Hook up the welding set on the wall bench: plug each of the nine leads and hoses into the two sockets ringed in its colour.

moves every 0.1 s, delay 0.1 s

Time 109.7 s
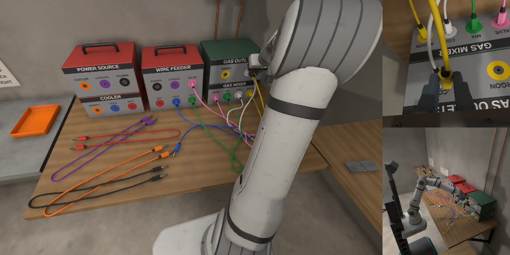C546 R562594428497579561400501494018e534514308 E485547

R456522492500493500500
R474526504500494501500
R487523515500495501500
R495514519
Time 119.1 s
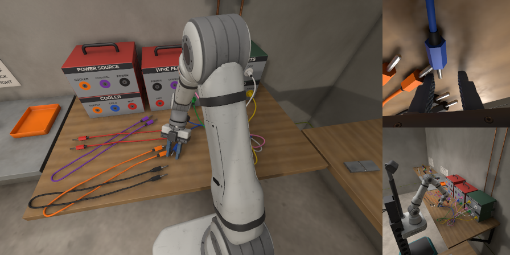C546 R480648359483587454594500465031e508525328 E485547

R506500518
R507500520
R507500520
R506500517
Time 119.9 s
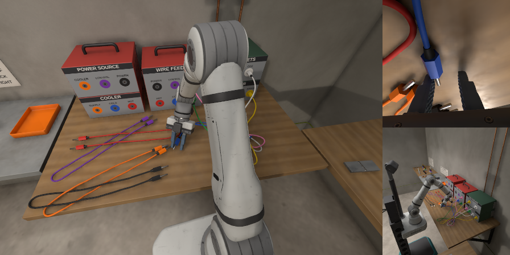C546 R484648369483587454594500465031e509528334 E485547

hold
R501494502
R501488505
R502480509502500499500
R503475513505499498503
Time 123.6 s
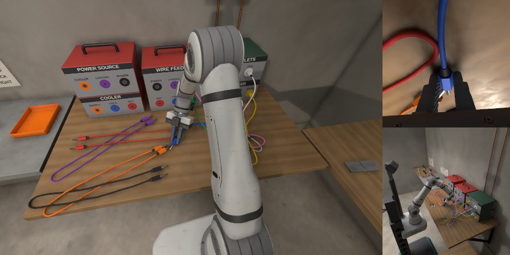C546 R481648377478587455590500456018e510531338 E485547

R502475507500509500500
R501466507500516500500
R500457506500523500500
R498453504500527500500
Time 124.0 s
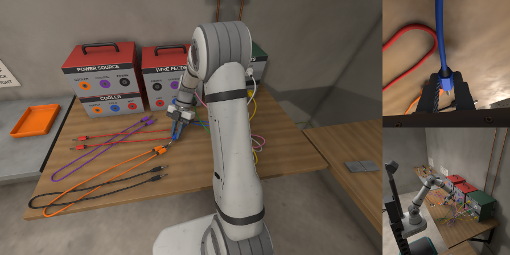C546 R482637380472587460582500442018e513526331 E485547

R493455504500529500500
R487461505500529500500
R474474507499529500500
R461486510500529500500
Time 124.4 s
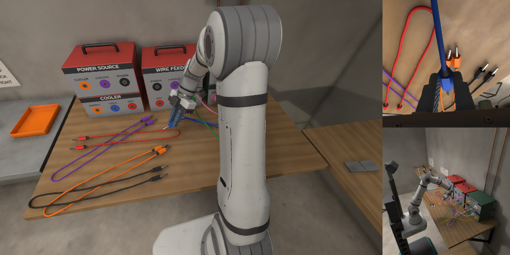C546 R478621382458587474553500415018e516518319 E485547

R452496512500529500500
R450499513500529500500
R450500513500529500500
R450500513500529500500
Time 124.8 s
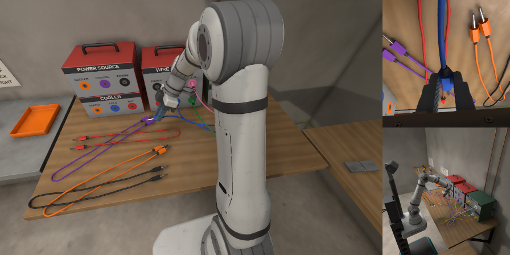C546 R459619387452587492515500401018e511518316 E485547

R449500513501529501500
R450499513501529501500
R451499513500529500500
R451499513500529500500
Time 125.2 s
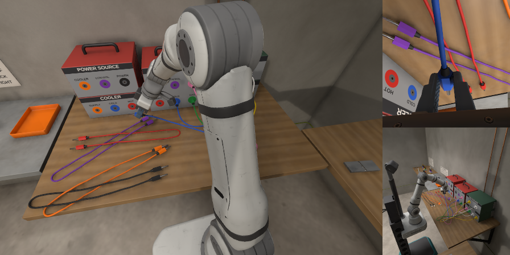C546 R439619393452587513476501403018e503519315 E485547

R451500512500530500500
R452499512500530501500
R453500512500529501500
R456501512500529501500
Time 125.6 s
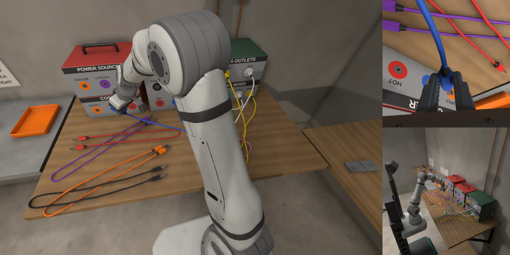C546 R420618398461587530440501420018e492523316 E485547

R464510509500529500500
R474520507500529500500
R487532507500530501500
R496538508500530501500
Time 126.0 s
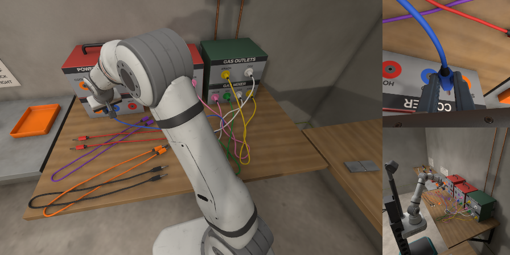C546 R406626402477587544411500454018e479530319 E485547

R501534512501526500500
R500524518501522500500
R499514519500514500500
R499508515500507501500
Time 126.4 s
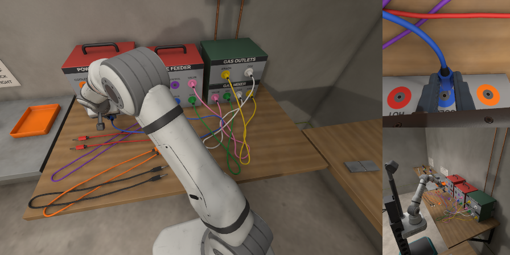C546 R406637408491586549402500482018e471539324 E485547

R499503508
hold
hold
hold
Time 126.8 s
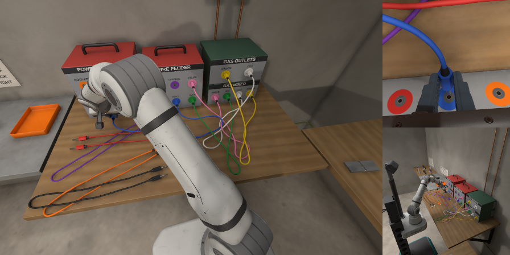C546 R406638411491586550401500483018e470540326 E485547

R499500506500501500500
R498500513
R497500518
R497500518500501500500
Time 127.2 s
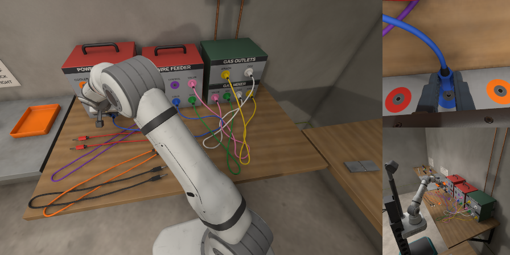C546 R405638415492586550401500484018e470543328 E485547

R497499517
R497500517
R496499520
R496500521
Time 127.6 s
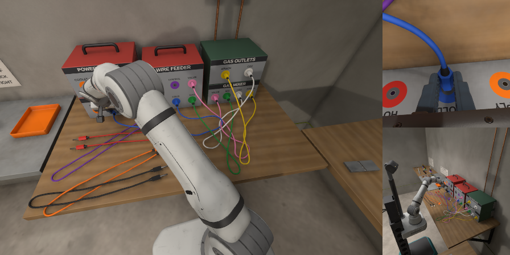C546 R404638420493588548401501485018e468546332 E485547

R496500522
hold
hold
hold
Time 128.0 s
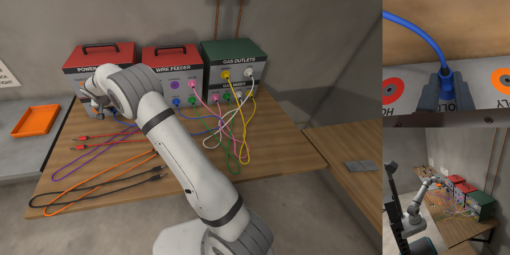C546 R404638422493588548401501485018e468548334 E485547

hold
R499499505
R500499499
R501499497
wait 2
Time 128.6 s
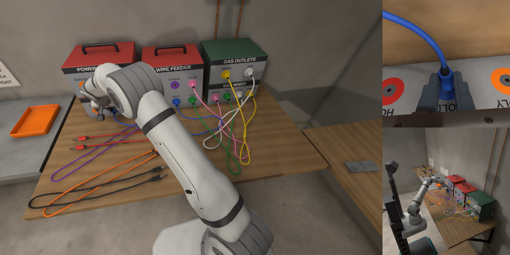C546 R404638421492587550401500484018e469547331 E485547

R500499499500500500500
hold
hold
hold
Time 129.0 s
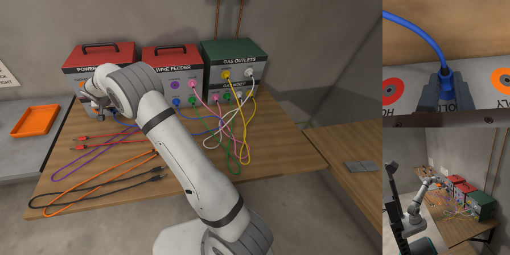C546 R404638421492586550401500484018e469547332 E485547

R500499500
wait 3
R500499499500500500516
hold
hold
R500500500
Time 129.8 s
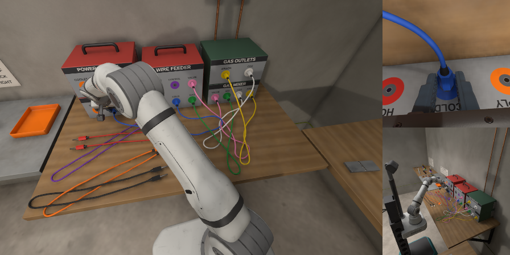C546 R404638421492587550401500484033e469547332 E485547

hold
R501497499
R501491496
R501483492499495500500
